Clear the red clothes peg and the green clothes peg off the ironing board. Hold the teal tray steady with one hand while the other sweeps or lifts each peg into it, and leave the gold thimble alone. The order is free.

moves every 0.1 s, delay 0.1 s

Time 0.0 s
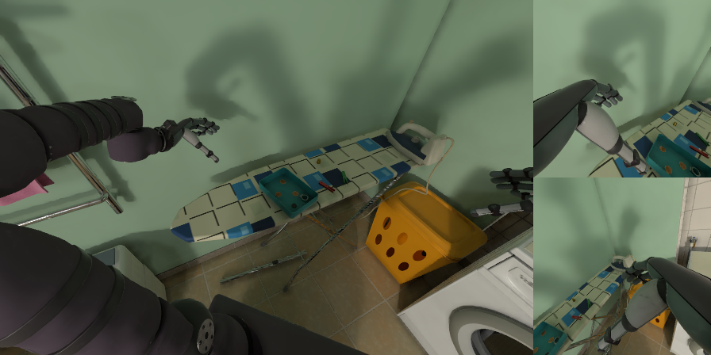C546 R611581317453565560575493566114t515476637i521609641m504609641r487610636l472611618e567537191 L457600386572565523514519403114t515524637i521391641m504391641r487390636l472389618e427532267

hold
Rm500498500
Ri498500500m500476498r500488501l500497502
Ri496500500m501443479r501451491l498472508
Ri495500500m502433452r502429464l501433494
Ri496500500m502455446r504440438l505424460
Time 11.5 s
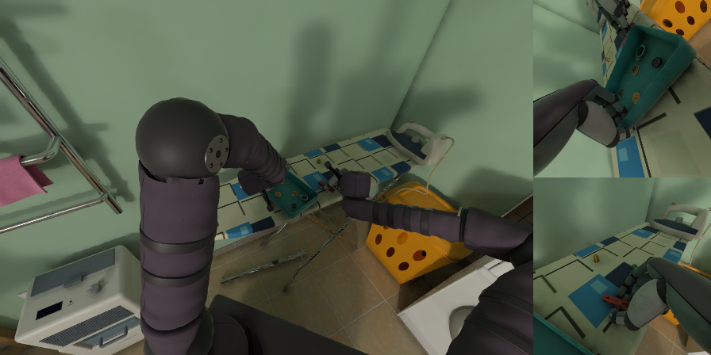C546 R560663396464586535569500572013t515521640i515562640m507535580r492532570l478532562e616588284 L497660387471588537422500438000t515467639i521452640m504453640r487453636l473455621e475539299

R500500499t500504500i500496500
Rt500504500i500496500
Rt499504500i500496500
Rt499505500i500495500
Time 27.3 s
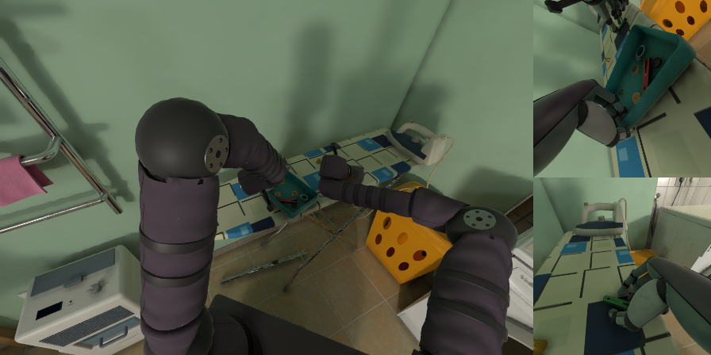C546 R582663409504582557600500494015t515520640i515564640m507535579r491532570l478532562e601594301 L497660387471588537422500438000t515467640i521452640m504453640r487453637l473455621e475539299

hold
Rt500506500i500495500
Lt499493498i499502499r501503499
hold
Rt499505500i500495500
Rt499504500
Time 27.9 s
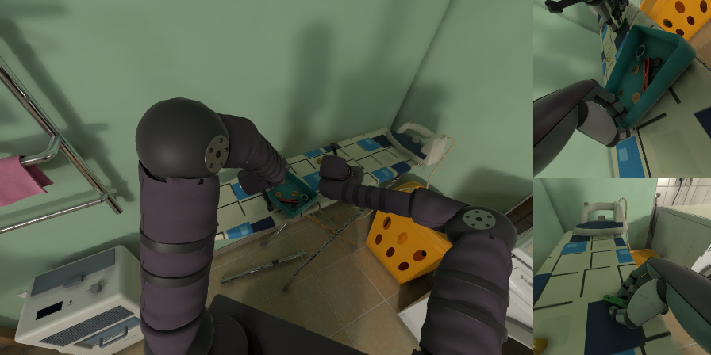C546 R582663409504582558600500494008t516524640i515560640m507535579r491532570l478532562e601594301 L497660387471588537422500438000t515467640i520452640m504453640r487453637l473455621e475539299

Rt499505500i500495500
Rt499505500i500495500
Rt499505500i500495500
Rt499502499i500498499
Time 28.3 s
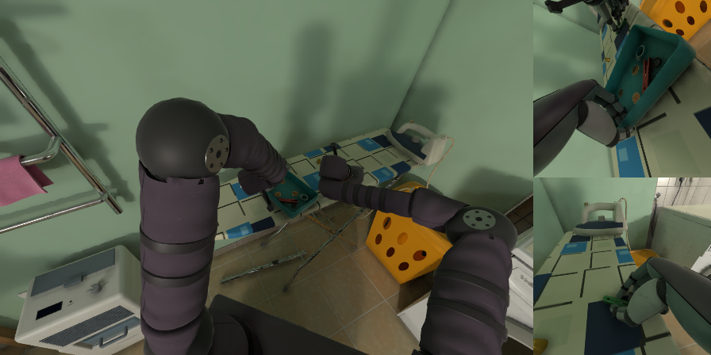C546 R582663409504582558600500494002t516528640i515556641m507535579r491532570l478532562e601594301 L497660387471588537422500438000t515467640i520452640m504453640r487453637l473455621e475539299

Rt499505498i500495498m500500499r500500499l500500499
Rt500506498i501494497m500500496r500500496l500500497
R500500499t499507498
Ri501494498m500500496r500500496l500500497
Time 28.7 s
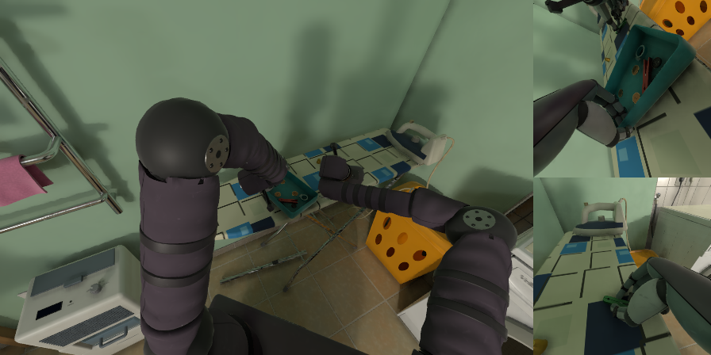C546 R582663409504582558600500494000t516529640i515555640m507535577r491532567l478532560e601594301 L497660387471588537422500438000t515467640i520452640m504453640r487453637l473455621e475539299

Rm500500496r500501496l500501497
hold
Rm500500496r500501497l500501497
hold
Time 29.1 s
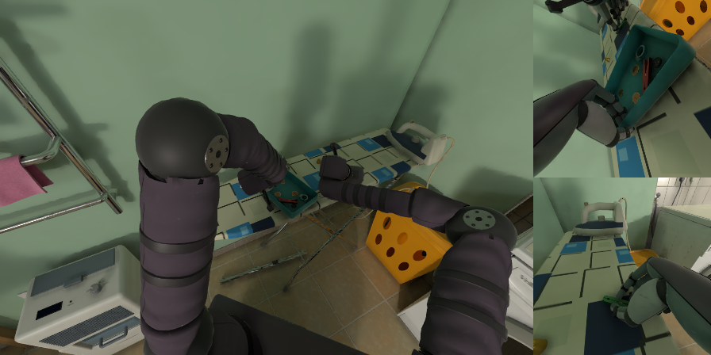C546 R582663409504582558600500494000t516530639i515554640m507535572r491533562l478533556e601594301 L497660387471588537422500438000t515467640i520452640m504453640r487453637l473455621e475539299

Rm500501497r500501498l500501498
hold
R500497499
R500493499
R500485499t499505499i500495498m500501500r500501500
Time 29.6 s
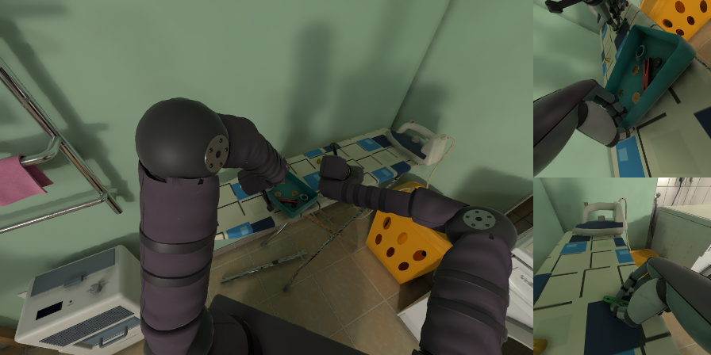C546 R582663409504582557600500494000t516530639i515555640m507536569r491534561l478534555e601594301 L497660387471588537422500438000t515467640i520452640m504453640r487453637l473455621e475539299

R499477500t501504499i500496498m500500501r500500501l500500501
R499470500m500500502
R499467499r500499502e500487494
R500470499m500500502l500499501
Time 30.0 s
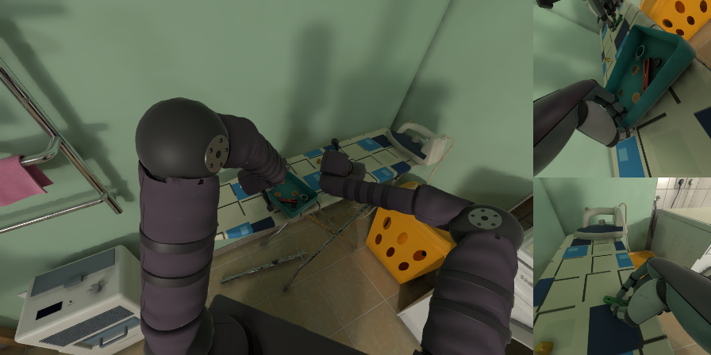C546 R582656409504582558600500494001t516530639i515555640m507536570r491534561l478534555e600589300 L497660387471588537422500438000t515467640i520452640m504453640r487453637l473455621e475539299

R500477499
R500486499
hold
R499497499
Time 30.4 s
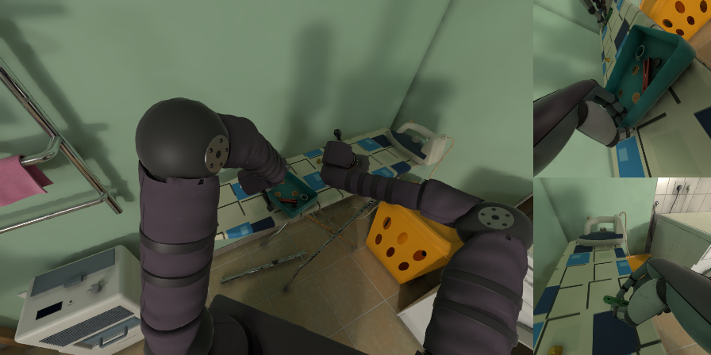C546 R582649409504582557600500494001t516530639i515555640m507536571r491534563l478533556e600587299 L497660387471588537422500438000t515467640i520452640m504453640r487453637l473455621e475539299

hold
hold
R496499498500498500500
R492499496500496500500
R483499492500492500500
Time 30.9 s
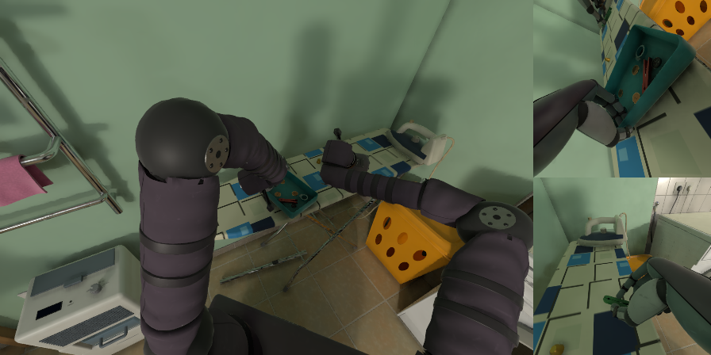C546 R581649408503582557600500495001t516530639i515555640m507536571r491534563l478533556e600587299 L497660387471588537422500438000t515467640i520452640m504453640r487453637l473455621e475539299

R475499489500487500500
R465499485499482500500
R458499482499479499500 Lt500493498i500501500r500502499
R454499481499477499500e508494490
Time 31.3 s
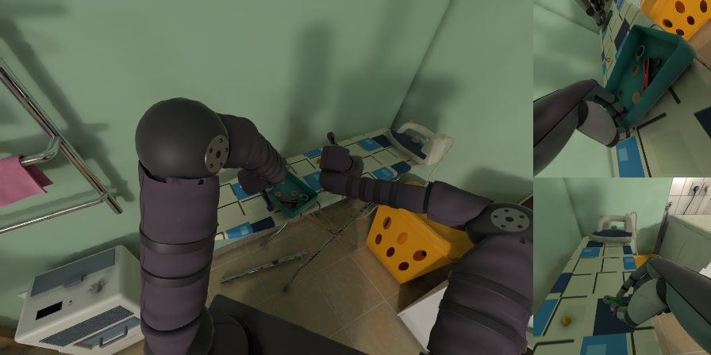C546 R572649405495582557599500510001t516530639i515555640m507536571r491534563l478533556e602585296 L497660387471588537422500438000t515467640i520452640m504453640r487453637l473455621e475539299

R451498480499476499500
R450499480498475500500
R450499480498475500500
R451499480498475500500
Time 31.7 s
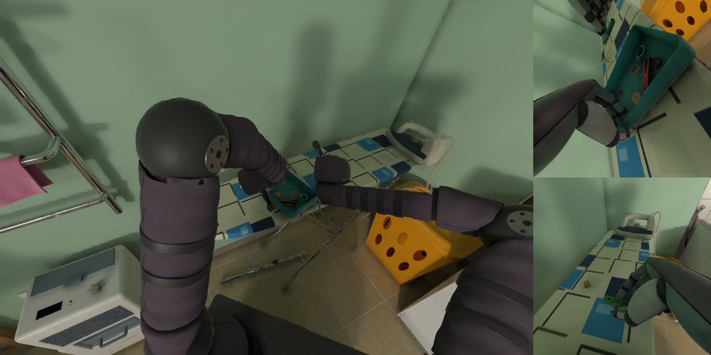C546 R555649399480583552593499537001t516530639i515555640m507536571r491534563l478533556e604582293 L497660387471588537422500438000t515467640i520452640m504453640r487453637l473455621e475539299

R450499481499475500500
R450499481499475500500
R451500482499476500500
R456504483499478500500e501506503
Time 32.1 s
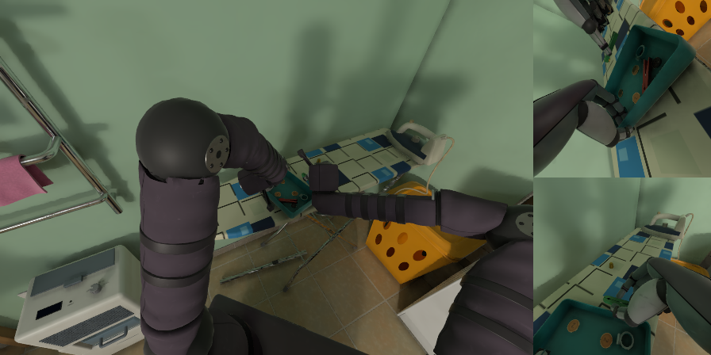C546 R535649391465584542576499565001t516530639i515555640m507536571r491534563l478533556e604580292 L497660387471588537422500438000t515467640i520452640m504453640r487453637l473455621e475539299

R462511485499481500500
R473519489499486500500
R482525492499491500500
R490525496500495500500
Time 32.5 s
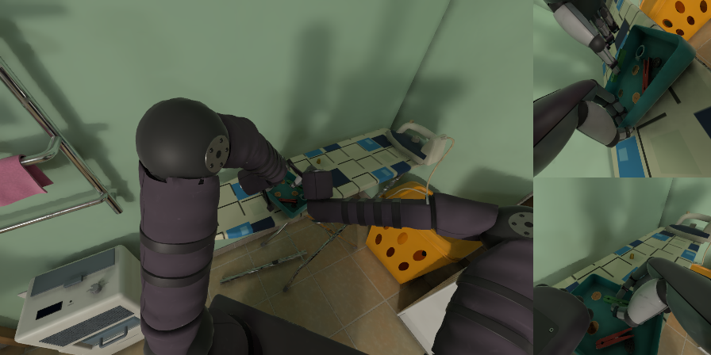C546 R524654387459585533563500578001t516530639i515555640m507536571r491534563l478533556e604584294 L497660387471588537422500438000t515467640i520452640m504453640r487453637l473455621e475539299

R495523498
R499516499
R500510499t500503499i500497499
R500504499t500501500i500499500
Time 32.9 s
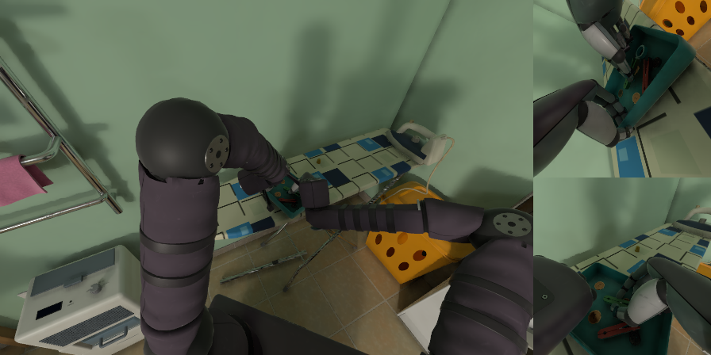C546 R523661387458585533561500579001t516530639i515555640m507536571r491534563l478533556e605588296 L497660387471588537422500438000t515467640i520452640m504453640r487453637l473455621e475539299

R500502499t500499500i500501500
Rt500497500i500503500
Rt500495500i500505500
Ri500504500
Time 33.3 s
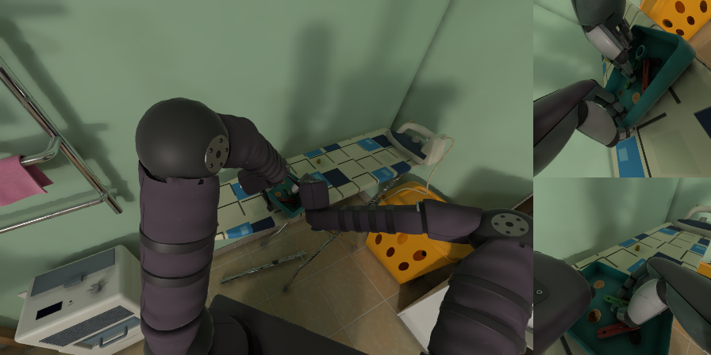C546 R523661387458585533561500579004t516528639i515557640m507536572r491534563l478533556e605589296 L497660387471588537422500438000t515467640i520452640m504453640r487453637l473455621e475539299

Rt500496500i500502500m500500503r500499503l500499503
Rm500499506r500499505l500499505
Rt499499500m500499506r500499506l500499505
hold
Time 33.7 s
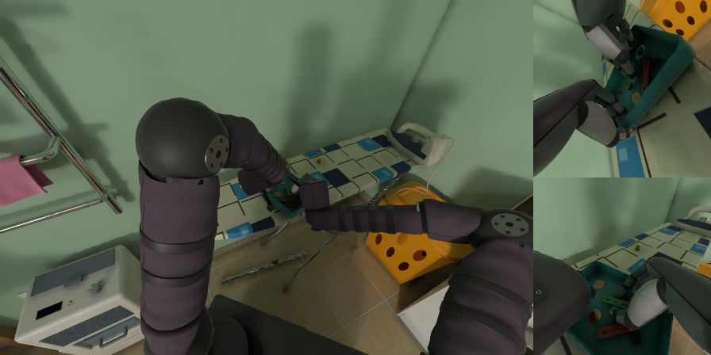C546 R523661387458585533561500579010t516523639i515561640m507535576r491533566l478532560e605589296 L497660387471588537422500438000t515467640i520452640m504453640r487453637l473455621e475539299

Rm500500503l500500502
Rr500500501
hold
Rr500500501
hold
R500498499 Lt500496499m500502499r500501499
R500495499 Lt500501500i500501500m500501500r500501500
R500489499 Lt500502500i500498500m500498500r500498500l500498500
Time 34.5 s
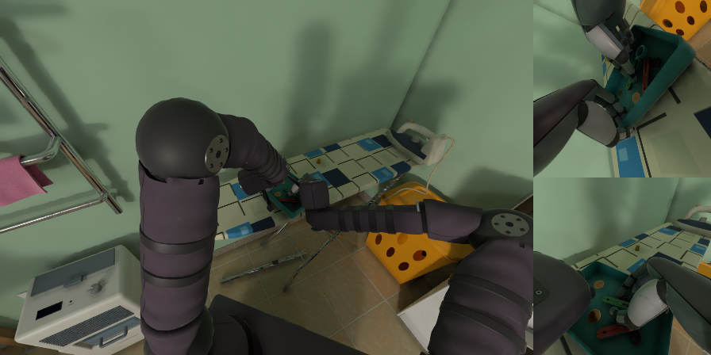C546 R523661387458585533561500579009t515523639i515561640m507535580r491532570l478532563e605589296 L497660387471588537422500438000t515467640i520452640m504453640r487453637l473455621e475539299

R500482498 Lt500504500i500495500m500496500r500496500l500495500
R502473495t500488500i500512500 Lt500510500i500488500m500491500r500489500l500483500
R506466490t500486500i500514500 Lt500513500i500485500m500486500r501486499
R512462482 Lt500509500m500487500r501490499
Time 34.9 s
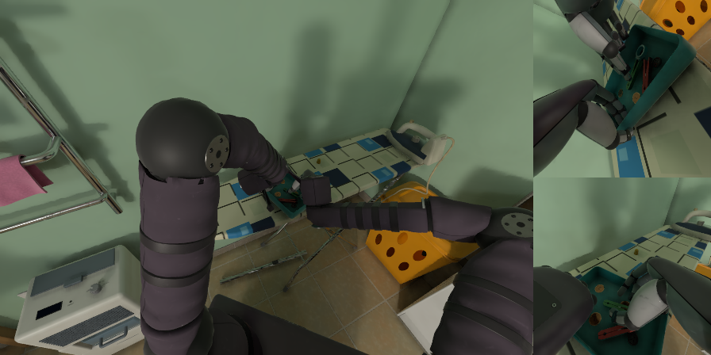C546 R524655386458585533561500579018t515518640i515567641m507535580r491532570l478532563e605585294 L497660387471588537422500438014t515475640i520444640m504446640r487446637l473444621e475539299

R516461475 Lr500492500l500492500
R520463468 L500497499
R523466464 L500494499i501500500r500497500
R523472464 L500488499
